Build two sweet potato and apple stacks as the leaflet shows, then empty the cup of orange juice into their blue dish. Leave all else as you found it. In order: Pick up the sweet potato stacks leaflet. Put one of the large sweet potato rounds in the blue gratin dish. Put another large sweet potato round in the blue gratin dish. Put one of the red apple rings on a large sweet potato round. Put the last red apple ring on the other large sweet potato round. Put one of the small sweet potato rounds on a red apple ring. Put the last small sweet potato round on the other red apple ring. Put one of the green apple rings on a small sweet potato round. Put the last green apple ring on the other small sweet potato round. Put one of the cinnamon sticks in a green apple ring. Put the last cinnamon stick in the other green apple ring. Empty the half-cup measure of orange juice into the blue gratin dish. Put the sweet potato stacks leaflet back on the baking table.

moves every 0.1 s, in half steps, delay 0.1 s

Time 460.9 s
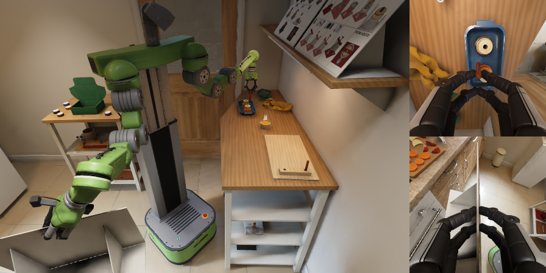C534 R391633343431572495472480594000t519494646i518508646m482508646r482495646e424612418 L583661652500600499400500509005t519511646i518491647m482495645r482505645e535610594

L481508561
L491504533
hold
hold
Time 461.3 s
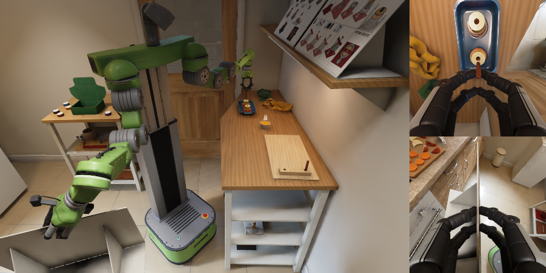C534 R391633343431572495472480594000t519495646i518508646m482508646r482495646e424612418 L579662665500600499400500509005t519511646i518491647m482495645r482505645e534603603

hold
hold
hold
L496500499
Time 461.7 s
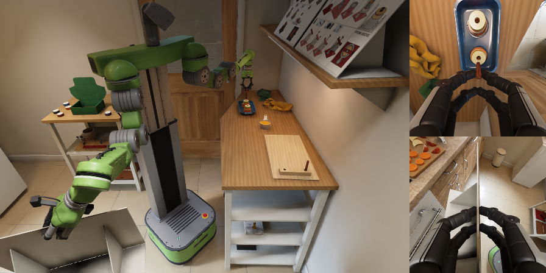C534 R391633343431572495472480594000t519495646i518508646m482508646r482495646e424612418 L579662665500600500400500509005t519511646i518491647m482495645r482505645e534604603

hold
L496500499
hold
hold
L497502490
